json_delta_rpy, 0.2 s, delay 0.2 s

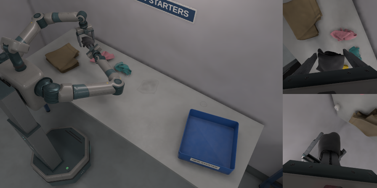R 678 83 319, 38 93 0, -81 33 -49, 4. L 683 96 300, -1 0 -100, 93 -38 0, 112. Base. Camera -326 -1199 1565, 51 36 -78, 59 -81 2

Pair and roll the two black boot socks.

{"right": {"grip": 0.00}, "left": {"position": {"x": -0.4, "y": 1.0, "z": 0.0}, "grip": 0.83}}
